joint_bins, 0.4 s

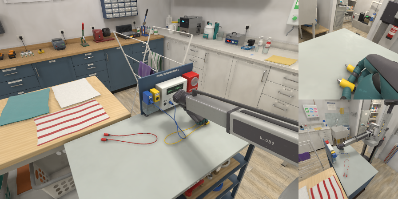R joints 2 78 248 -28 -109 170, 674 -137 -4, 9 -35 -93, -97 -23 -1, 0, tips 19 36 104, 19 58 103, 7 32 75, -8 28 68, -16 31 58. Torso joints 710. Base. Camera 87 557 708, 74 -41 -53, -51 -86 -4

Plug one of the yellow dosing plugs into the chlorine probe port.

127 136 120 125 124 120 0 128 125 130 127 130 131 128 129 125 128 128 126 127 129 126 128 128 128 128
